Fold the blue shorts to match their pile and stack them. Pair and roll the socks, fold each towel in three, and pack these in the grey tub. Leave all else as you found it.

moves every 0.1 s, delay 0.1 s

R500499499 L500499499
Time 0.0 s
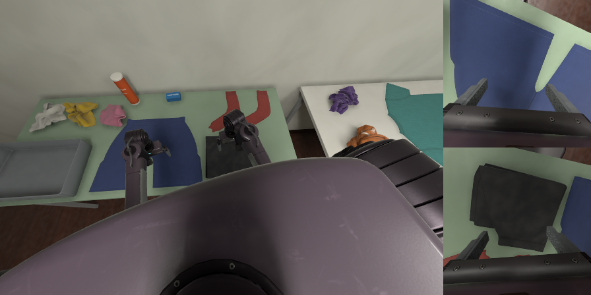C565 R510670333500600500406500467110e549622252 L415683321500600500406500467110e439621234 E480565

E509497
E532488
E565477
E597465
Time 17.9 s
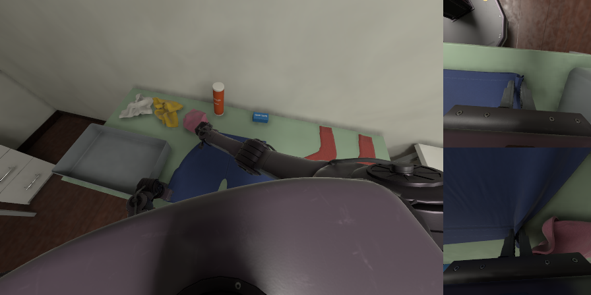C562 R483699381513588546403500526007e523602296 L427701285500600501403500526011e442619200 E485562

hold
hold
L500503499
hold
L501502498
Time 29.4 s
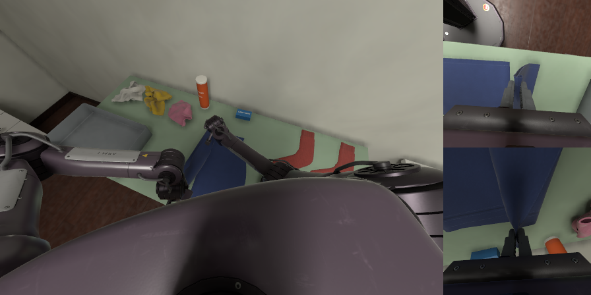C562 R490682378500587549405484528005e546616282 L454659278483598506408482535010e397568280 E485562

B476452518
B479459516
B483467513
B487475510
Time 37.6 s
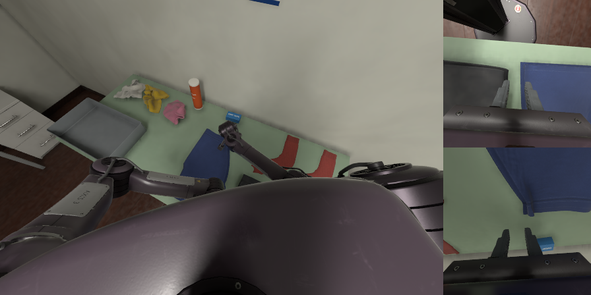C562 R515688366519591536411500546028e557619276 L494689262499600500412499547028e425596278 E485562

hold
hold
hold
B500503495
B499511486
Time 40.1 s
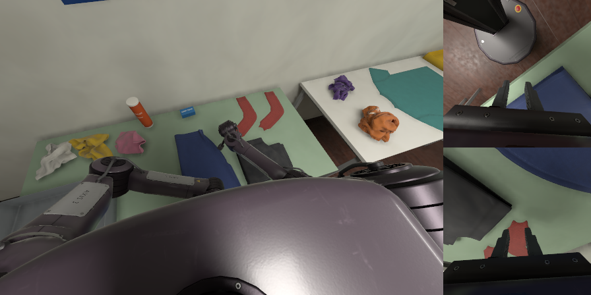C562 R516687367519591536411500546028e558619277 L494689262500600500412500547028e426596279 E485562

hold
hold
hold
hold
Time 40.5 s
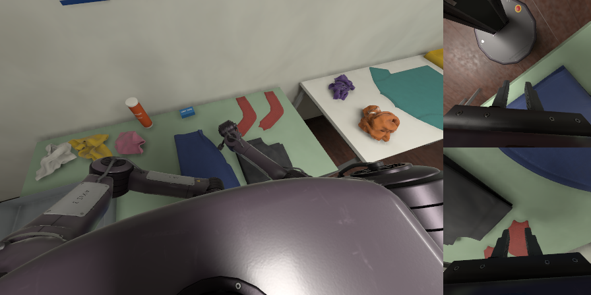C562 R515688366519591536411500546028e557619276 L494689261500600500412499547028e425596278 E485562

E510500
E531500
E553500
E560500
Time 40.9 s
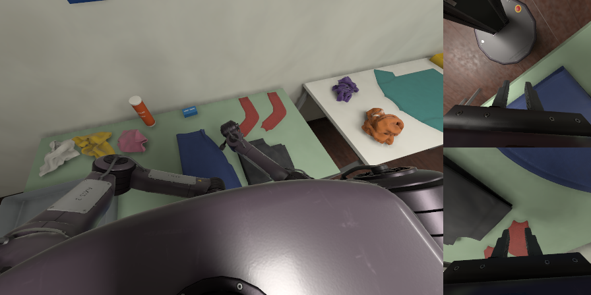C562 R525688365522591535415500553028e560619272 L496689262500600500415500553028e429596283 E489562

E545500
hold
hold
hold
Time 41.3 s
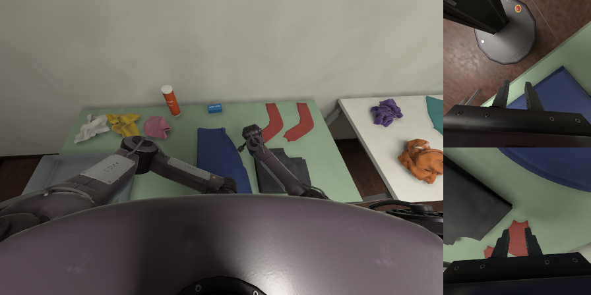C562 R548688358528591530426500567028e566619260 L501689262500600500426500568028e439596295 E500562

hold
hold
hold
R498499497499496500532 L495500506500502500532
R496499495498491500500 L489500513500505500500
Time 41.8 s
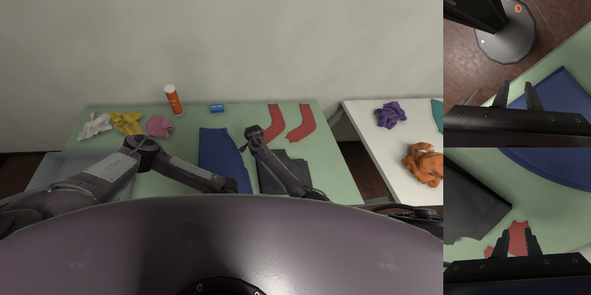C562 R549688357527591530425500566028e566619259 L500689263500600500428499569028e438595296 E500562

R494499493496486500500 L484499520500507500500
R493500492495484501500 L480499525500509500500
R492499491496483501500 L479500526500509500500
R493500491496483501500 L480500526500509500500e480481509
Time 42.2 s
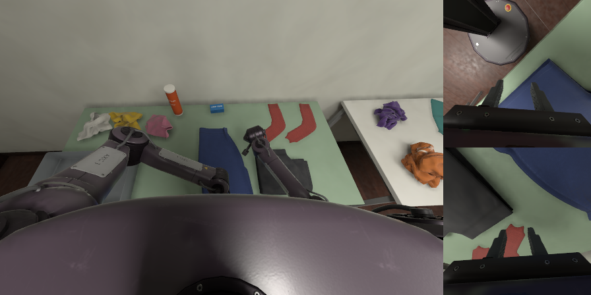C562 R546688354519594530412503547054e567620254 L493689273500600500437500577060e430589300 E500562

R494499491496483500500 L481499525500509500500e482481508
R493499491496483500500 L482499525500509500500e483482506
R493500492496483500500 L483500524500508500500e484484505
R493500492496483500500 L483500523500508500500
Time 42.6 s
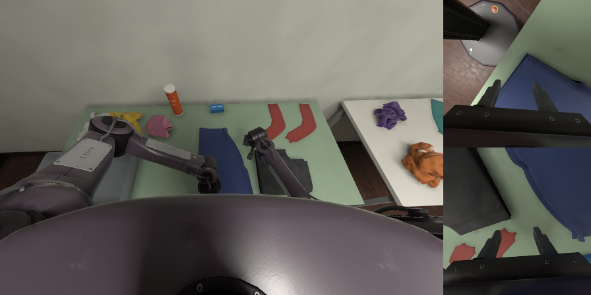C562 R543688351511595528403505522060e567621251 L485689285500600500448500585060e423582303 E500562

R493500492496483500500 L483499522500508500500
R493500492496484500500 L485499522500508500500
R493500491496484500500 L486500521500507500500
R494500492496484500500 L488500520500506500500
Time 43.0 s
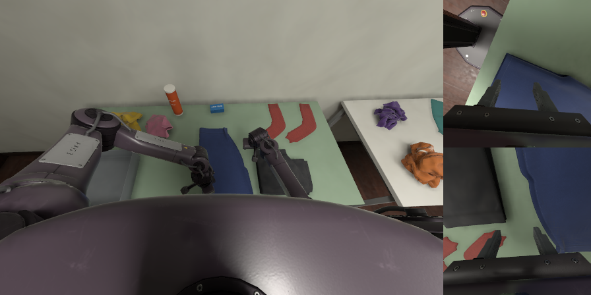C562 R540688347505597524400506496060e565621249 L478689294500600500458500591060e417576303 E500562

R494500492496484500500 L489499519500507500500
R494500493497484499500 L490499518500507500500e497490503
R494501493497484499500 L492500517501506500500e499491503
R495500493497485499500 L494500516501505500500e500492503
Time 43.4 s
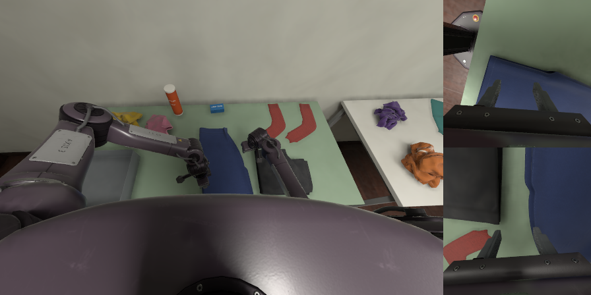C562 R538689344501598519404506472060e564621249 L474689303500600500468500595060e416572304 E500562

R495500492497485499500 L495500516500505500500e500495502
R495501493497485499500 L496500515500505500500e501496502
R494502493497485499500 L496501514500504500500
R494502493497484499500 L496501513500504500500
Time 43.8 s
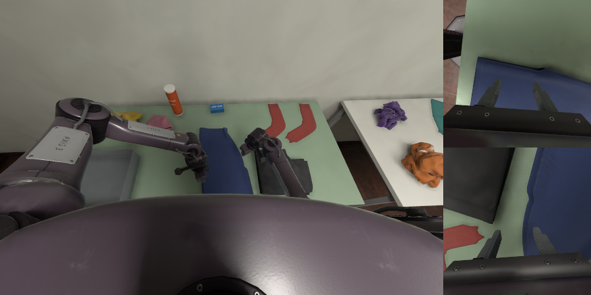C562 R535689342498599515414506450060e563621250 L472689310500600500475500597060e416570305 E500562

R495503493497484499500 L496502514500505500500
R495503493498485499500 L497503514500505500500
R495504493498484498500 L497504513501504500500
R495505493498484498500 L497504512501504500500
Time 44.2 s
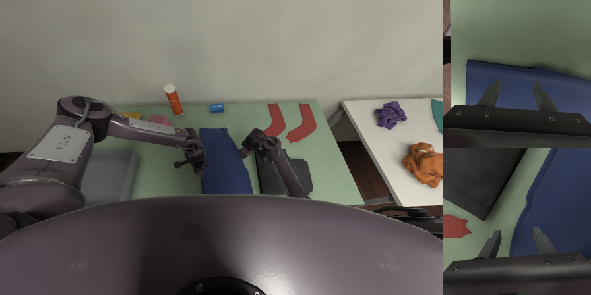C562 R533691339497599510429505430060e563621251 L471691316500600500482500598060e417570305 E500562

R495505494498484499500 L497505512500504500500
R495506493498484499500 L497506512500504500500
R496506494498483499500 L497506511500504500500e502507498
R496506494498483499500 L498506510500504500500e502509497
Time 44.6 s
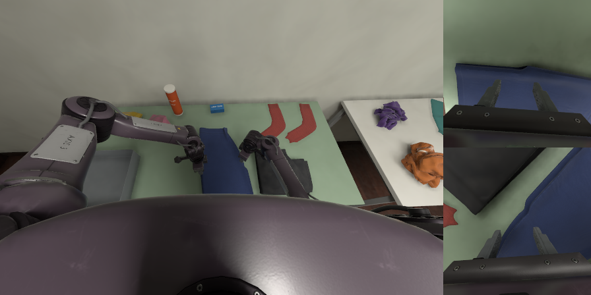C562 R531694337497600507449504414060e564620254 L469694322500600500488500599060e418572305 E500562

R495506493498483498500 L498507510500503500500
R495507493498482498500 L498507509501503500500
R496507495498482499500 L498508508501503500500
R496508494498482499500 L499508508500502500500
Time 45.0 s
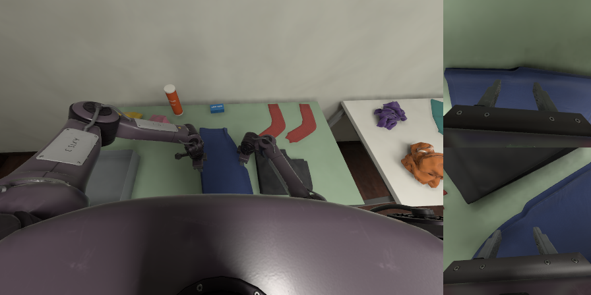C562 R529698334498600503474502404060e565619258 L468697326500600500493500600060e420574305 E500562

R496507494499481499500 L500508507500502500500
R496507494499482499500 L499507506500502500500e505509498
R497506496499486499500 L499506504500502500500e503509497
R497504497499490499500 L499504502e502508497
